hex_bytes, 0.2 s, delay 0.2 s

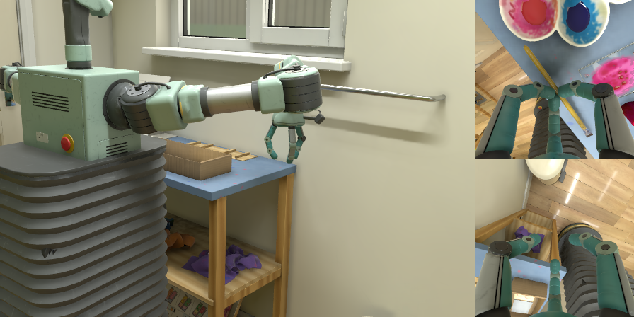R 149 358 1383, 0 100 -1, -77 -1 -64, 52, tips 0 -35 147, 30 17 147, -29 17 147. L -677 455 1998, 0 100 1, 66 -1 75, 3, tips 0 14 132, 7 -4 133, -6 -4 133. Base. Camera 483, 1 26 97, 100 -2 0

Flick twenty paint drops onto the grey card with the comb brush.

800800800800800800A1C8008008008008008008008008008007FD733800800800FFF8007F27FF7F28007FE81180A7F2800800800
